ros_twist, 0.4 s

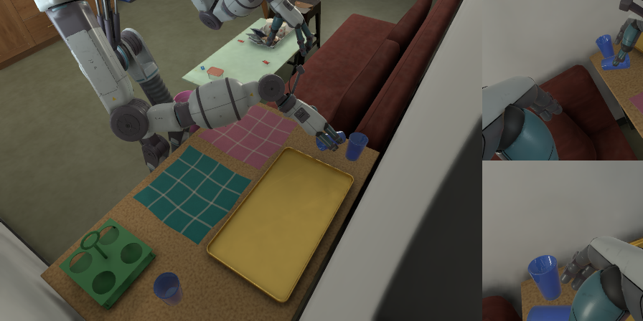R 807 0 78, 44 51 -74, 76 -65 1, 82, tips 21 7 154, 30 109 155, 6 110 154. L 551 241 197, 0 0 -100, -100 0 0, 119, tips 21 14 152, 30 -130 154, 6 -130 154. Base. Camera 898 -771 811, -31 56 -77, 89 46 -2

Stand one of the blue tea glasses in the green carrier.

right_twist: {linear: {x: -0.001, y: 0.000, z: -0.096}, angular: {x: 0.00, y: 0.00, z: 0.00}}
right_gripper: {position: 0.078}
right_thumb: {thumb_x: 0.000, thumb_y: 0.006, thumb_z: 0.000}
right_index: {index_x: 0.000, index_y: -0.003, index_z: 0.000}
right_middle: {middle_x: 0.000, middle_y: -0.004, middle_z: 0.000}
left_twist: {linear: {x: 0.000, y: 0.000, z: 0.000}, angular: {x: 0.00, y: 0.00, z: 0.00}}
left_gripper: {position: 0.119}
left_thumb: {thumb_x: 0.000, thumb_y: 0.000, thumb_z: 0.000}
left_index: {index_x: 0.000, index_y: 0.000, index_z: 0.000}
left_middle: {middle_x: 0.000, middle_y: 0.000, middle_z: 0.000}
cmd_vel: {linear: {x: 0.000, y: 0.000}, angular: {z: 0.000}}
